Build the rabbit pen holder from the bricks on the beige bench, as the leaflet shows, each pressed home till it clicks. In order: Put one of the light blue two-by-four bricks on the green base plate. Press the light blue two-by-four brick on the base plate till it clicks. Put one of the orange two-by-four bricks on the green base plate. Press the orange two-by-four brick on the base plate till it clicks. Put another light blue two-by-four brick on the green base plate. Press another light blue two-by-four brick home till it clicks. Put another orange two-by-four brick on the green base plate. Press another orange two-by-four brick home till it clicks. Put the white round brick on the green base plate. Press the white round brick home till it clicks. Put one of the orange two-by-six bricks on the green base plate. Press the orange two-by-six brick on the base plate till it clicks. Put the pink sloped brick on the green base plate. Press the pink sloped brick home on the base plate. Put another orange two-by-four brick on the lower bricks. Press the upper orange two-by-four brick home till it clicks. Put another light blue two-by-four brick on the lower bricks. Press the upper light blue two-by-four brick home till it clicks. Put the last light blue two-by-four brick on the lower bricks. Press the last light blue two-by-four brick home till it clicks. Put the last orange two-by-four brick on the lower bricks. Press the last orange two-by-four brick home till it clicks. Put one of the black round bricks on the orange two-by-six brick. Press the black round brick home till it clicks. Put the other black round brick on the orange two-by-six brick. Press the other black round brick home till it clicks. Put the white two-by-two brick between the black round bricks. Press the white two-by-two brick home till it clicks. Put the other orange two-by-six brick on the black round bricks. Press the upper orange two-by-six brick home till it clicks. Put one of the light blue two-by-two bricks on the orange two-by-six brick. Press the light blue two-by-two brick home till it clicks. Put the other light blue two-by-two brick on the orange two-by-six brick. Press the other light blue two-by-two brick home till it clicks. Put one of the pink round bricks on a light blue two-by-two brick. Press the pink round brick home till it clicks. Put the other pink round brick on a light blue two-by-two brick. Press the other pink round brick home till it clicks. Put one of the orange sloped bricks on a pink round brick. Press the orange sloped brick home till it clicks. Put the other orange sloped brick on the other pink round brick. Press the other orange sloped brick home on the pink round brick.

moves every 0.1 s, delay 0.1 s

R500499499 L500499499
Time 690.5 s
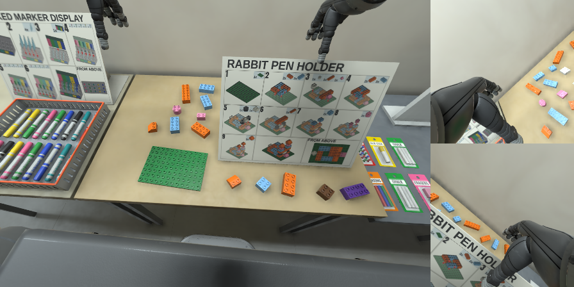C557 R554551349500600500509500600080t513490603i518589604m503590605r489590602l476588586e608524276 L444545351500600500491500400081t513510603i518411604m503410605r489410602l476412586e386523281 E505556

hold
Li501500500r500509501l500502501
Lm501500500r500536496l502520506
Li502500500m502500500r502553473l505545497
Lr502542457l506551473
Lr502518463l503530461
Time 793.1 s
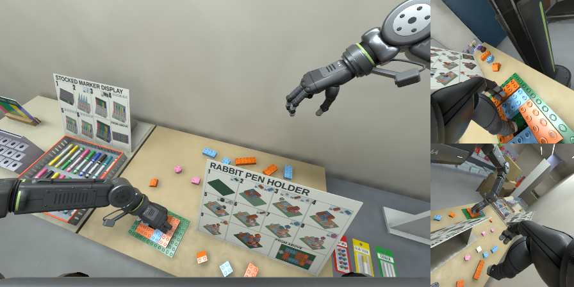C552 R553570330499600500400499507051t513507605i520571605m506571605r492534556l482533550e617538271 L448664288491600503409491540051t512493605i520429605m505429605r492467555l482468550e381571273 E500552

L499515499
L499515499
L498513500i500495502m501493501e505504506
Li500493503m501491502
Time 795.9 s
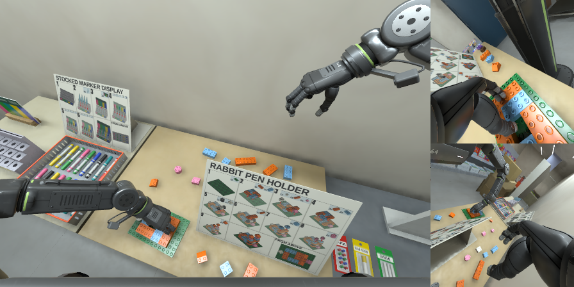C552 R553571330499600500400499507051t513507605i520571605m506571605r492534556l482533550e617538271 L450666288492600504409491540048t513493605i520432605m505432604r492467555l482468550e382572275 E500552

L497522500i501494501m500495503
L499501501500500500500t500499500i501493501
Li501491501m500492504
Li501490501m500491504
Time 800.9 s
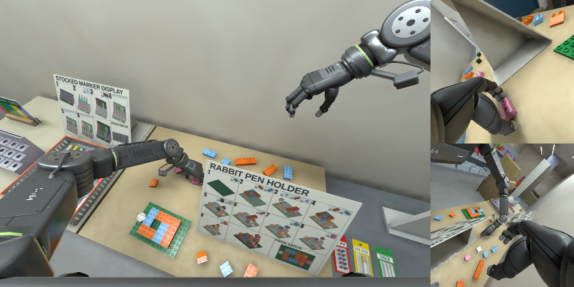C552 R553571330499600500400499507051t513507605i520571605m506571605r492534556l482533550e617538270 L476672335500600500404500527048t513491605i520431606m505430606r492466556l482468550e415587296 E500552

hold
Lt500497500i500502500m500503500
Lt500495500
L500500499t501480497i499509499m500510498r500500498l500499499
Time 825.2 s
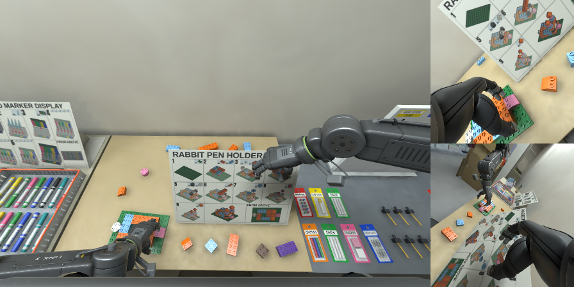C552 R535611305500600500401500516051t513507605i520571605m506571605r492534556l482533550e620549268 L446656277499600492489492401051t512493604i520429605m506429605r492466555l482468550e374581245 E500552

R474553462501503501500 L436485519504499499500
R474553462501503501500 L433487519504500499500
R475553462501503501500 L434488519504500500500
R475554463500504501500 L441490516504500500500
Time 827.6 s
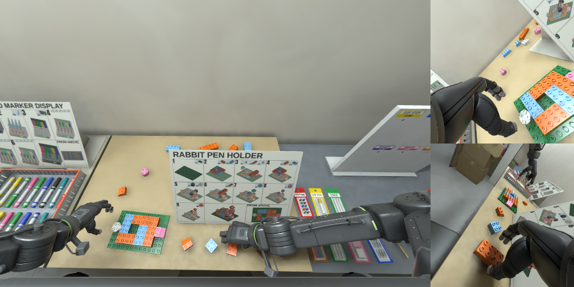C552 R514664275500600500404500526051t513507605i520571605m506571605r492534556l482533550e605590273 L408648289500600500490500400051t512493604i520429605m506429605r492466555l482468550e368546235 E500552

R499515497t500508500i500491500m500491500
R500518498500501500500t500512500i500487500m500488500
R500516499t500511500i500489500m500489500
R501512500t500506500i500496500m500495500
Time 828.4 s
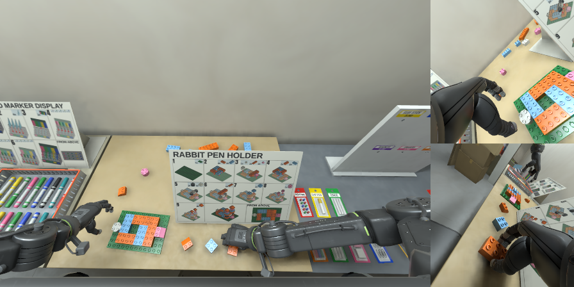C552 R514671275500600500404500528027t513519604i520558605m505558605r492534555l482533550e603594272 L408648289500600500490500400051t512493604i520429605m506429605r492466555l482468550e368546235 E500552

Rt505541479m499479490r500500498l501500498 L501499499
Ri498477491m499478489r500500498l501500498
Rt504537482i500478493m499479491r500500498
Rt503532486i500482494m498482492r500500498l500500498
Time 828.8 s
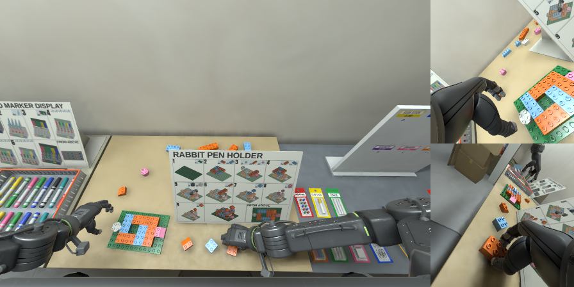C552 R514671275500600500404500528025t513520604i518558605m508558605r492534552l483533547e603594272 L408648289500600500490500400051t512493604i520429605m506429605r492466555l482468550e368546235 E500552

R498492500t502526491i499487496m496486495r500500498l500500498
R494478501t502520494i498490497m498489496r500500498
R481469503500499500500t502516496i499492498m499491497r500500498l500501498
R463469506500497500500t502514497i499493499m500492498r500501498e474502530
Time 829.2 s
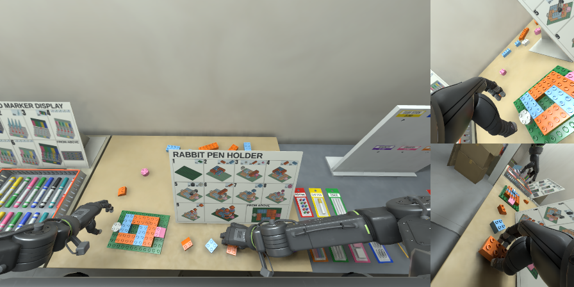C552 R512667275500600500404500528026t512519604i520558605m505558605r492533549l482533545e603593272 L408648289500600500490500400051t512493604i520429605m506429605r492466555l482468550e368546235 E500552

R447476509500496500500e457510538
R437483511500496500500t501517496i499492498l500501499e445514540
R433488512500496500500t501521494i499490497m500490496r500501499e438514537
R432490511500496500500t502523493i499489497m499489496e435511533
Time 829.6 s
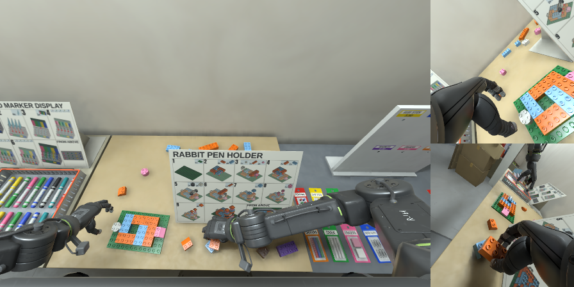C552 R495660278500600500403500524026t513518605i520558605m505558605r492534548l482534543e592595283 L408648289500600500490500400051t512493604i520429605m506429605r492466555l482468550e368546235 E500552

R432490511500495500500t502525492i499488496m499488495r499501499l500501500 L501499499501500500500
R433490511500495501500t503527491i499487496m499487495r499501500
R432490512501495501500
R432491512501496501500r500501500
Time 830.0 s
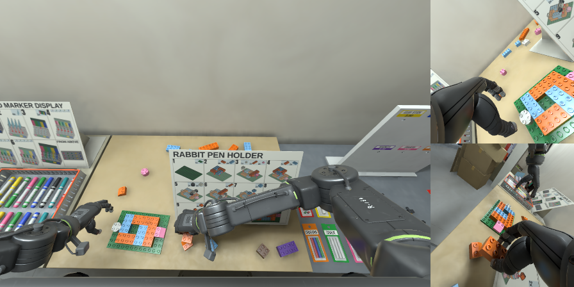C552 R473657283500600500402500519026t513519604i520557605m505557605r491535547l482535543e571598293 L408648289500600500490500400051t512493604i520429605m506429605r492466555l482468550e369546235 E500552

R432491512500496501500t502526491e433493512
R432491512500496501500t502524493i498489497m500489496e433492507
R434495512501496501500t502522493i498490497e437501495
R437500512501497501500t502520494m500490496e442513480
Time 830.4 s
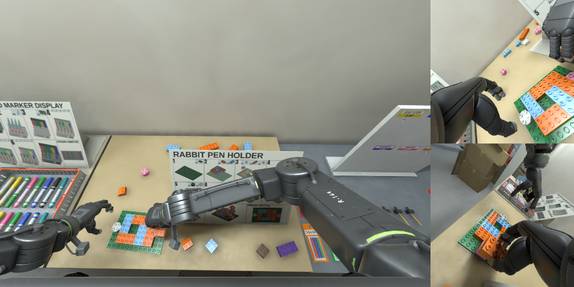C552 R450654287501600499401501514026t513519605i520557605m505557605r491536547l482535543e549597297 L409648289500600501490501400051t512493604i520429605m506429605r492466555l482468550e369546235 E500552

R449507509501498501500t502519495i499491498m500491497e453521472
R468515505t502518495e469523471
R485518502501499501500t502519495m499491497e484521476
R496515501t501519495e494516482
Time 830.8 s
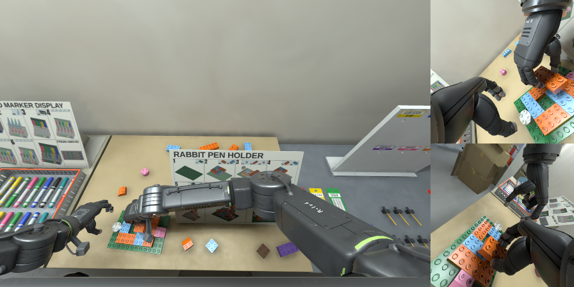C552 R435657290501600499401501511026t513519604i520558605m506558605r491536547l482535543e533601291 L409648289500600501490501400051t512493604i520429605m506429605r492466555l482468550e369546235 E500552

Rt501522493i499489497m499489496e498511488
R501504500t502524493i499488497
Rt502525492i499487496m500488495
Rt502526492
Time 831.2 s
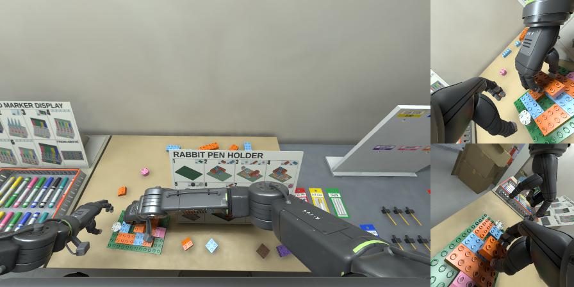C552 R434660290500600500401500510026t513519604i520557605m505558605r491536547l482535543e531606286 L409648289500600501490501400051t512493604i520429605m506429605r492466555l482468550e369546235 E500552

Rt502525492
hold
Rt502524493i498489497m499489496
hold
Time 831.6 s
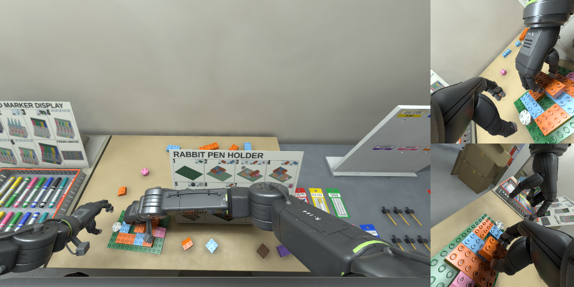C552 R434660290500600500401500511026t512519604i520557605m506557605r491536547l482535543e531606286 L409648289500600501490501400051t512493604i520429605m506429605r492466555l482468550e369546235 E500552

R501502498499501500500t502523493
R500506498t502521494i499490497m499490496
R500507498498501501500t502520495m499491497
R500506498499501501500i499491498
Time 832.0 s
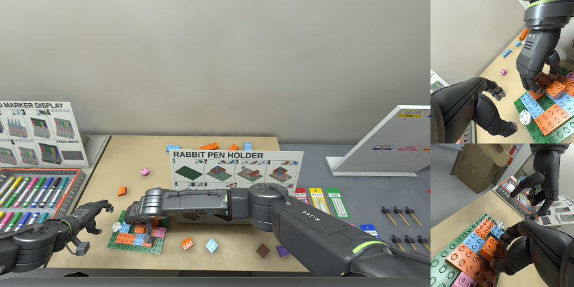C552 R434661290500600499401500511026t513518604i520557605m505557605r491536547l482535543e531606286 L409648289500600501490501400051t512493604i520429605m506429605r492466555l482468550e369546235 E500552

R501504499t502519495
R501504499
R501504499t502520494i499490497
Rt502522493i499489496m500489496
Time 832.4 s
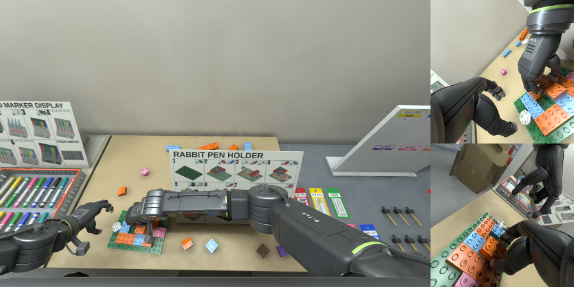C552 R433663290499600499401499512026t513519604i520558605m505557605r491536547l482535543e531607285 L409648289500600501490501400051t512493604i520429605m506429605r492466555l482468550e369546235 E500552

R501502499t502524493i499488497
Rt503528491i499487496m499487495
Rt503531488i498485495m499486494
Rt503530489
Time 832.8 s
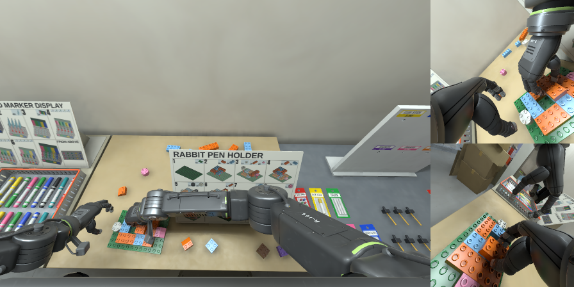C552 R433664290499600499401499512026t512519604i519557605m506557605r491536547l482535543e530607285 L409648289500600501490501400051t512493604i520429605m506429605r492466555l482468550e369546235 E500552

Rt503528490i498486496m500487495
hold
Rt502521494i499490497m500490496
R501500499t501507499i500496499m499497499
R501499499t500499500i500501500m499500500
Rt500499500i500501500m500501500
R502499499t500499500i500502500m500502500
R502497499t500498500i500502500m500502500
R502494499t500495500i500505500m500505500r500499501l500499501
R501488499t500496500i500505500r500500503l500500502
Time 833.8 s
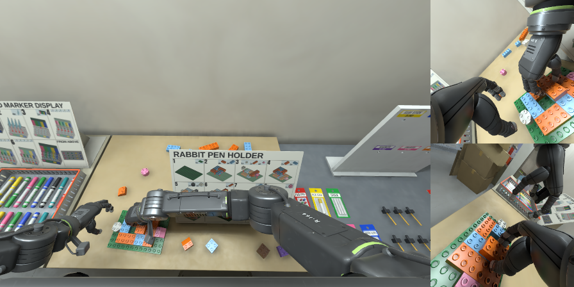C552 R434663290499600499401499512032t512515605i519561605m505561605r491536547l482535543e531607285 L409648289500600501490501400051t512493604i520429605m506429605r492466555l482468550e369546235 E500552

R502482499t500499500i500503500r500499504l500499503
R510483498500500496500t501496500i500507500m500506500r500499502l501497503
R519486496500499493500t501495500m500507500r500498503l501498504
R523493496500499492500r500499503
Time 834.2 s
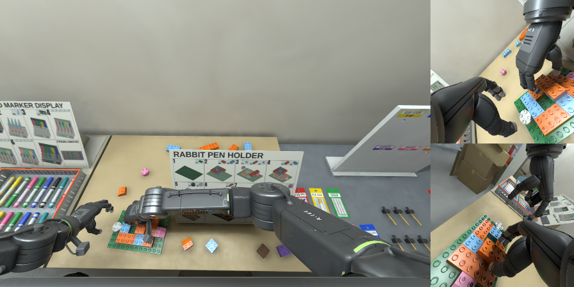C552 R435658290501600499401501512044t512511605i520568605m505567605r492535551l482533547e532606286 L409648289500600501490501400051t512493604i520429605m506429605r492466555l482468550e369546235 E500552

R521498496500499493500r500499503l500500502
R514502497t500499500r500500502
R507505498500500497500r500500502l500500501
R503507499i500501500
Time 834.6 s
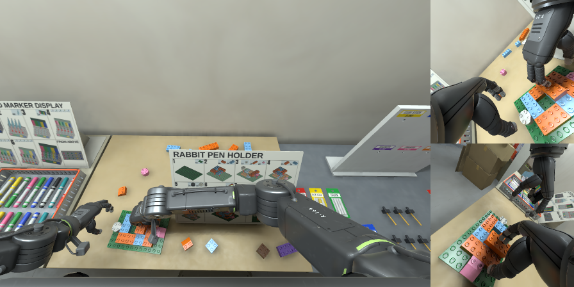C552 R441658289508600499401508511050t513508605i520570605m505571605r492533554l482532549e535605288 L409648289500600501490501400051t512493604i520429605m506429605r492466555l482468550e369546235 E500552

R501508499
R501511499
R501513499e498506492
R502515499e498509489
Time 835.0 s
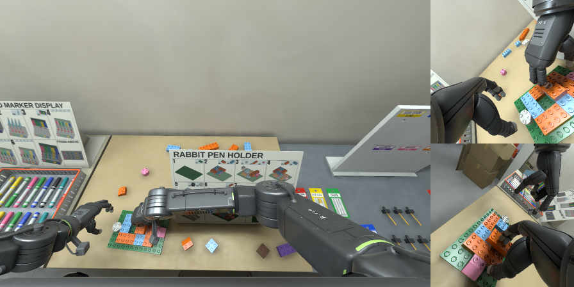C552 R441660289508600499401509511050t513508605i519570605m505570605r492534555l482533550e535606287 L409648289500600501490501400051t512493604i520429605m506429605r492466555l482468550e369546235 E500552

R503517499i501501500e498510488
Re498508491
Ri501503501m500503502
R503513500m500505502
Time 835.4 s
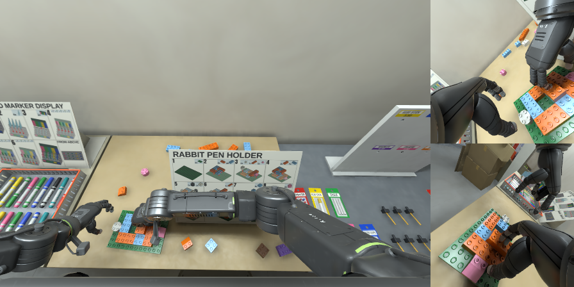C552 R440662289506600499401506511048t513508605i519568604m505568604r492534555l482533550e534609285 L408648289500600501490501400051t512493604i520429605m506429605r492466555l482468550e368546236 E500552

Ri501505501
Ri502506501m501506502 L500500500
Rm501507502
R504510499i502507502m501508503
R504506499m500509503
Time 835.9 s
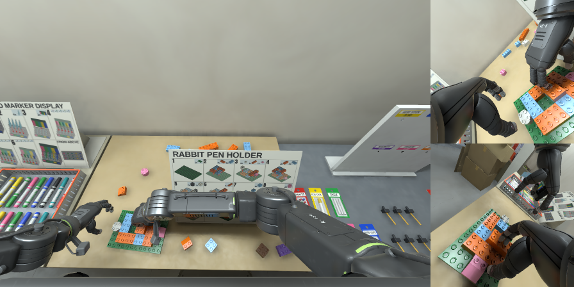C552 R440662289505600499401505512048t513508605i520568605m505568604r492534555l482533550e535609285 L408648289500600501490501400051t512493604i520429605m506429605r492466555l482468550e368546236 E500552

R504502498i502508501
R504500498m500508502
R503497498m500508501
R502495498
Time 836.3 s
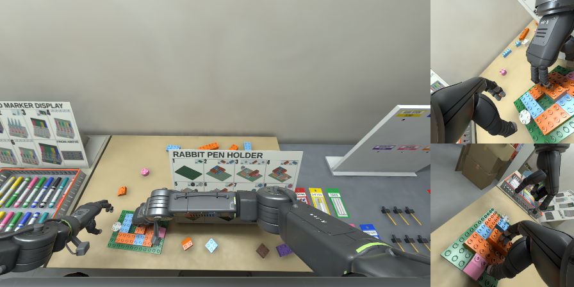C552 R442661289507600499401507512052t513508605i520572606m505572606r492534555l482533550e536609285 L408648289500600501490501400051t512493604i520429605m506429605r492466555l482468550e369546235 E500552

R502491498i501503499m500505500
R501485499i500501499m500502500
R502475499i499497499m500497499
R504464500i499496500m500495499
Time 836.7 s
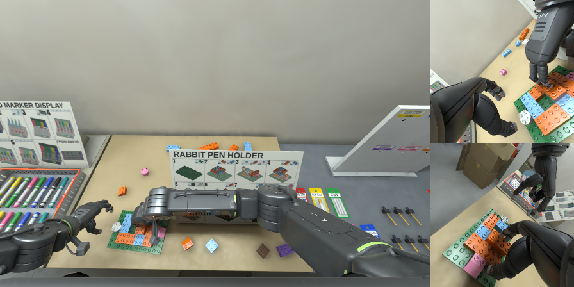C552 R442657288509600499401509512056t513508605i521576605m506577606r492534555l482533550e536608285 L409648289500600501490501400051t512493604i520429605m506429605r492466555l482468550e369546235 E500552

R510453503500499501500m500495499e509481522
R520446507i499498500e518473530
R533447511e530472530
R545452515500499501500e542469529
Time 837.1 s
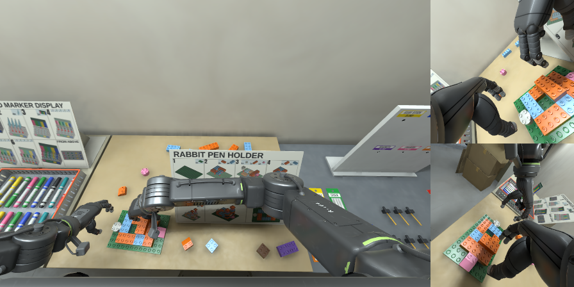C552 R446642290508600499401508511051t513508605i520572605m506572605r492534555l482533550e539603291 L409648289500600501490501400051t512493604i520429605m506429605r492466555l482468550e369546235 E500552

R554460519e552468526
R560467521e558470520
R562471522500499501500e561474511
R563473522
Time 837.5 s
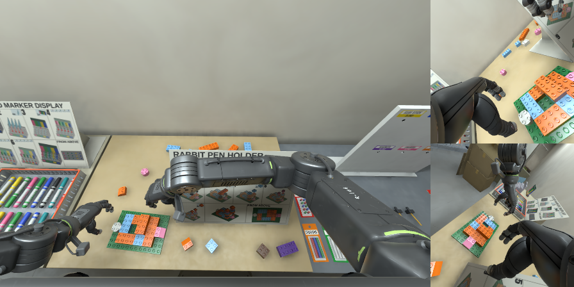C552 R463629296506600500401506510051t513508605i520571605m506571605r492534555l482533550e555593300 L409648288500600501490501400051t512493604i520429605m506429605r492466555l482468550e369546235 E500552

R564474523
R564475523499499501500
R564475523
R564474523
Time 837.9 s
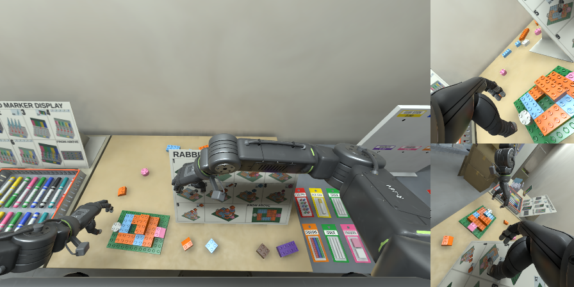C552 R483621304505600500401505510051t513508605i520571605m506571605r492534555l482533550e575586299 L409648288500600501490501400051t512493604i520429605m506429605r492466555l482468550e369546235 E500552

R564474523500500501500
R564474523500500501500
R564475523500499501500
R565475523500499501500
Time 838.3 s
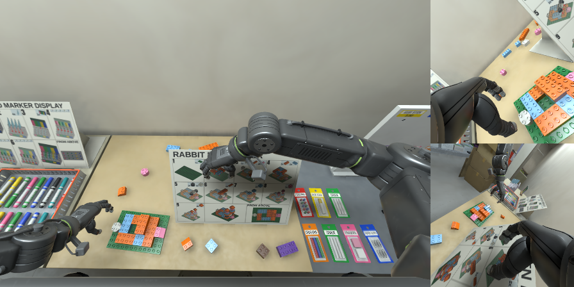C552 R503613311503600500400503509051t513508605i520571605m506571605r492534555l482533550e594578293 L408648288500600501490501400051t512493604i520429605m506429605r492466555l482468550e368546235 E500552

R565475523
R565474523500500501500
R564474523500500501500
R564474524e526477473
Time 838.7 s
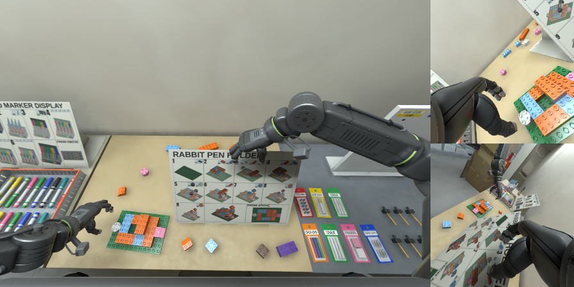C552 R524604319502600500400502508051t513508605i520571605m506571605r492534555l482533550e608571283 L408648288500600501490501400051t512493604i520429605m506429605r492466555l482468550e368546235 E500552

R563475523500499501500
R561475523
R554478519500499501500
R543483515500500501500
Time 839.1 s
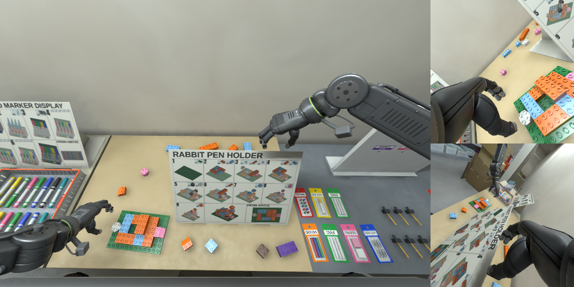C552 R544596327501600500400501507051t513508605i520571605m506571605r492534555l482533550e615564274 L408648289500600501490501400051t512493604i520429605m506429605r492466555l482468550e368546235 E500552

R530488510e506491492
hold
hold
hold
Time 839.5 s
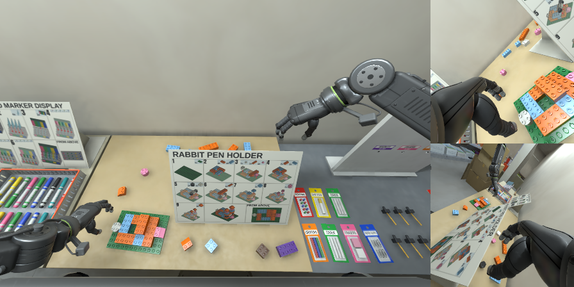C552 R553593330500600500400500508051t513508605i520571605m506571605r492534555l482533550e618561271 L408648288500600501490501400051t512493604i520429605m506429605r492466555l482468550e368546235 E500552

hold
B500500501
B503500510
B509499526
B516498542
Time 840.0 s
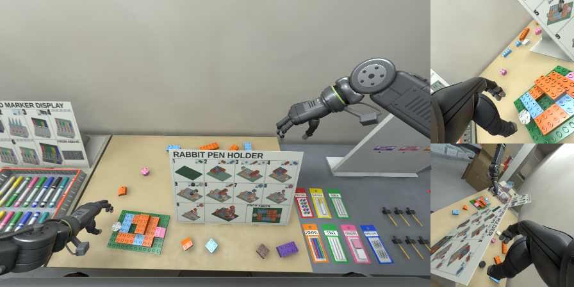C552 R553593330500600500400500508051t513508605i520571605m506571605r492534555l482533550e618561272 L408648289500600501490501400051t512493604i520429605m506429605r492466555l482468550e368546236 E500552

B520498555
B522499562
R500500500 B522499561
B520499555
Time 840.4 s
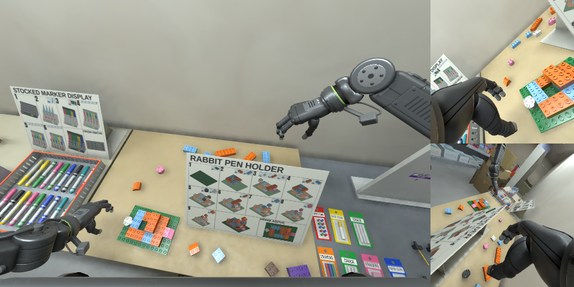C552 R553593330500600500400500508051t513508605i520571605m506571605r492534555l482533550e617561271 L408648288500600500490500400051t512493604i520429605m506429605r492466555l482468550e368546235 E500552

B515499543
B509499526
hold
hold
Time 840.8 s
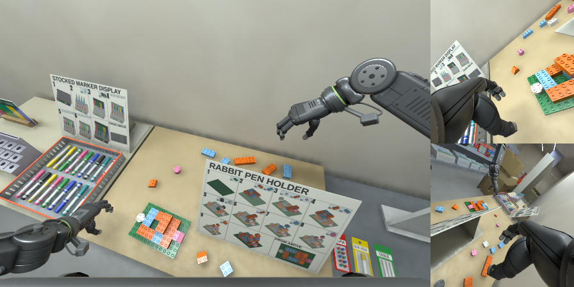C552 R553593330500600500400500508051t513508605i520571605m506571605r492534555l482533550e618560270 L408648288500600500490501400051t512493604i520429605m506429605r492466555l482468550e369546234 E500552

hold
hold
hold
L512501513500501500500
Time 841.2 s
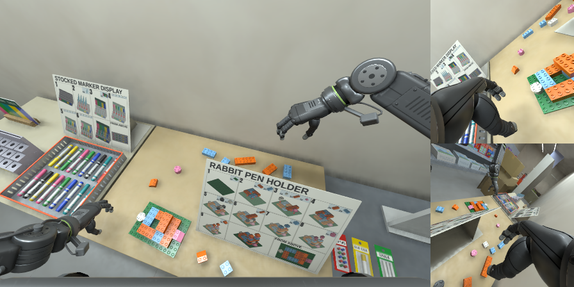C552 R553593330500600500400500508051t513508605i520571605m506571605r492534555l482533550e618561271 L408648289500600501490501400051t512493604i520429605m506429605r492466555l482468550e368546235 E500552

L526502525500502500500
L539503538500504500500
L546504545500505500500
L549504550500506500500
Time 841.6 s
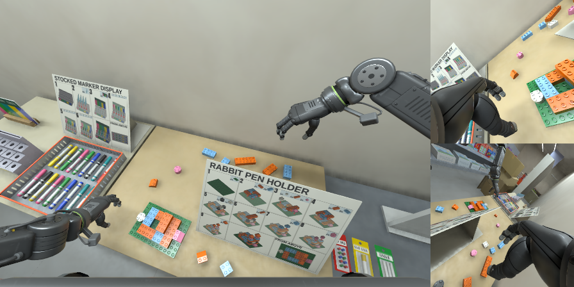C552 R553593330500600500400500508051t513508605i520571605m506571605r492534555l482533550e618561271 L415648295500600500488500401051t512493604i520429605m506429605r492466555l482468550e368553238 E500552

L551504551500506500500
L552504551500506500500
L552504551501506500500
L552504551501507500500e530544548
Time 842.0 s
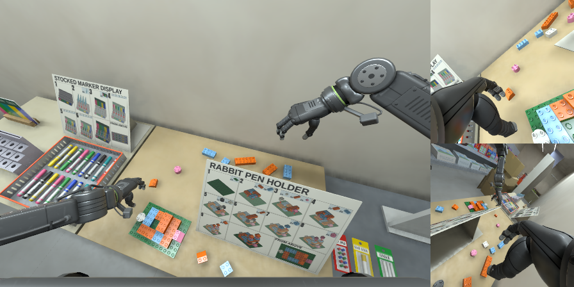C552 R553593330500600500400500508051t513508605i520571605m506571605r492534555l482533550e618561271 L431650312500600500482500402051t512493604i520429605m506429605r492466555l482468550e372572249 E500552

L552504552501507500500
L552503552501507500500
L552503552501507500500
L551504552501507500500
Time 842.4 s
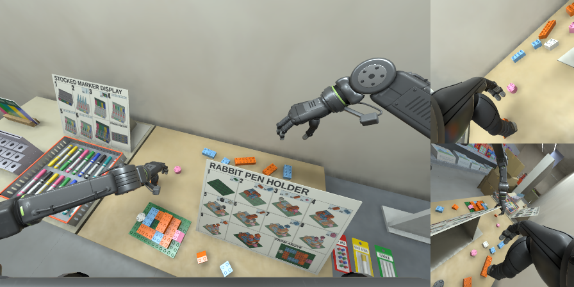C552 R553593330500600500400500508051t513508605i520571605m506571605r492534555l482533550e618561271 L448652329500600500474500403051t512493604i520429605m506429605r492466555l482468550e382586264 E500552

L551504552501506500500
L551504551501506500500
L551504551501506500500
L550505551501506500500
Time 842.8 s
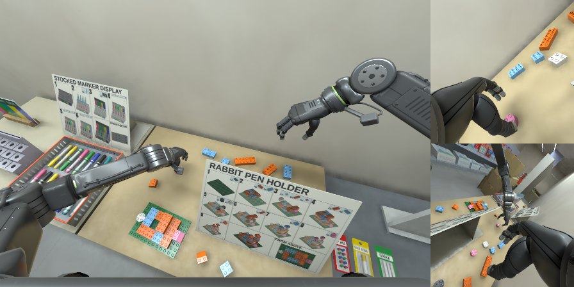C552 R553593330500600500400500508051t513508605i520571605m506571605r492534555l482533550e618561271 L465654346500600499467499406051t512493604i520429605m506429605r492466555l482468550e398593280 E500552

L550506551501506500500e561500540
L547510550501505500500
L543515545502504500500
L530520532502503500500
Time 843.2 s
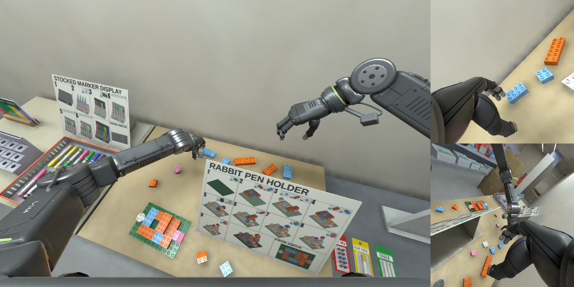C552 R553593330500600500400500508051t513508605i520571605m506571605r492534555l482533550e618561270 L482656363500600498460499408051t512493604i520429605m506429605r492466555l482468550e417594293 E500552

L517522518
L505517507
hold
hold
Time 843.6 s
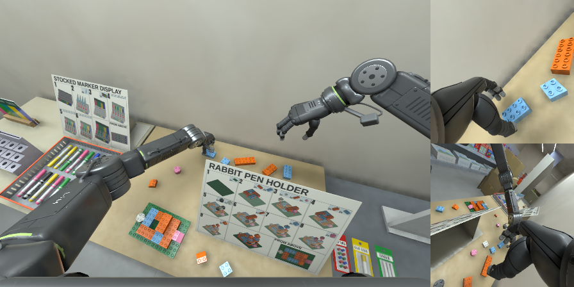C552 R553593330500600500400500508051t513508605i520571605m506571605r492534555l482533550e617560270 L490663371500600499457499410051t512493604i520429605m506429605r492466555l482468550e431595297 E500552

hold
hold
hold
hold
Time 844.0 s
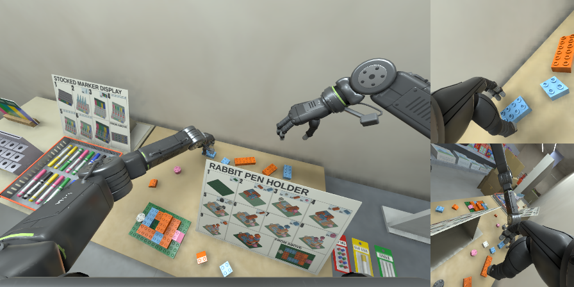C552 R553593330500600500400500508051t513508605i520571605m506571605r492534555l482533550e618561270 L490664371500600500458500409051t512493604i520429605m506429605r492466555l482468550e432595297 E500552

hold
L497499499
hold
hold
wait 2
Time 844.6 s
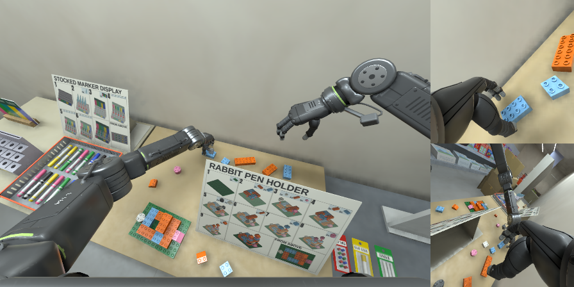C552 R553593330500600500400500508051t513508605i520571605m506571605r492534555l482533550e618561270 L489664372500600500458500409051t512493604i520429605m506429605r492466555l482468550e432595297 E500552

L501504498
L502509498500501500500t500497500i500503500m500502500
L503515498t500491500i500509500m500508500
L501517498t500488500i500512500m500512500
L500515499t500489500i500511500m500512500
